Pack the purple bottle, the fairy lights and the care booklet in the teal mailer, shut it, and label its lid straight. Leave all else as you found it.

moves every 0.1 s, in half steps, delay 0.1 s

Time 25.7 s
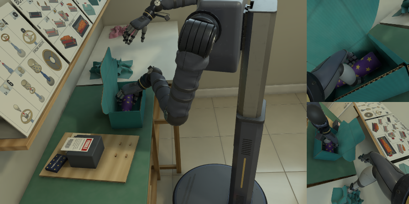C536 R464658616460591495442471424096t515488623i521606624m504606625r487607622l472604602e573615649 L449712553471596501596529496051t515488625i521422625m504422626r487422622l472426609e509675473

Lt500502499i500496500m500496500r500495500l500495500
Lt500507500i500492500m500493500r500492500l500489500
Lt500505500i500494500l500489500
Lt500502500
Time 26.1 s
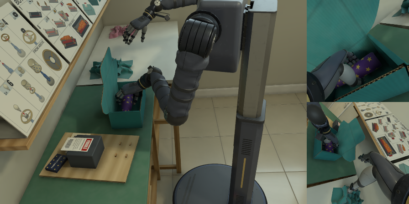C536 R464658616460591495442471424096t515488623i521606624m504606625r487607622l472604602e573615649 L449712553471596501596529496060t515492624i521416626m504417626r487416622l472419610e509675473

Ll500497499
hold
Lm500499499
hold
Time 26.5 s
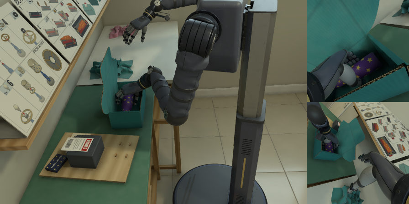C536 R464658616460591495442471424096t515488623i521606624m504606625r487607622l472604602e573615649 L449712553471596501596529496065t515494624i521413625m504414626r487413622l472411609e509675473

hold
L500484500m501498500
L500464500
L500440500
L502426493501500502500t500504500i500496500m500494500r500496500l501499500
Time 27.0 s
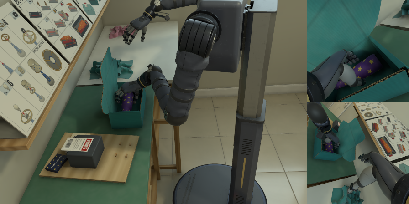C536 R464658616460591495442471424096t515488623i521606624m504606625r487607622l472604602e573615649 L449708553471596501596529496065t515494624i521413625m504414625r487413622l472410609e509675473

L514430463510500512500t500512500i500488500m500484500r500488500l500492497e503504456
L526442430519500523500t500516499i500487500m499482500r500487500l500488495e516508408
L529450405523500525500m499489500r500490500l499490495e527506381
L524456396522500524500i500495499m500497500r500494500e527494373
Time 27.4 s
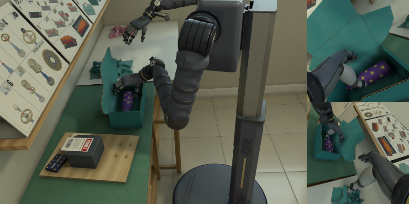C536 R464658616460591495442470424096t515488623i521606624m504606625r487607622l472604602e573615649 L452694546463592508593538499090t515505624i521402626m504399625r487402622l472403606e510676464

L515464393518500519500e521482373
L506470393513500513500m500501500e515470375
L498478392e507460381
L491482389e500448385
